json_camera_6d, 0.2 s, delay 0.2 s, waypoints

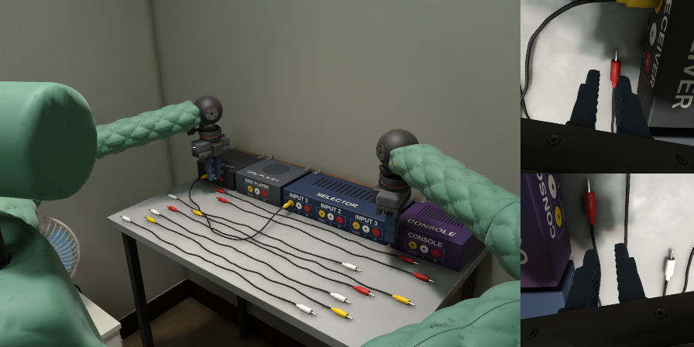R 301 140 1103, 5 92 39, -51 36 -78, 17. L -144 6 1490, 5 92 39, 80 -27 54, 17. Base. Camera 1431, -5 -92 -40
{"right": {"position": [0.301, 0.140, 1.103], "rotation": [0.857, 0.168, -0.488, -0.514, 0.360, -0.779], "gripper": 0.017}, "left": {"position": [-0.144, 0.006, 1.490], "rotation": [-0.602, -0.289, 0.744, 0.797, -0.273, 0.539], "gripper": 0.017}, "base": [0.000, 0.000, 0.000]}

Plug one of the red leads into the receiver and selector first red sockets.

{"right": {"position": [0.340, 0.163, 1.095], "rotation": [0.742, 0.235, -0.628, -0.669, 0.320, -0.671], "gripper": 0.017}, "left": {"position": [-0.134, 0.014, 1.494], "rotation": [-0.741, -0.238, 0.628, 0.670, -0.326, 0.667], "gripper": 0.017}, "base": [0.000, 0.000, 0.000]}
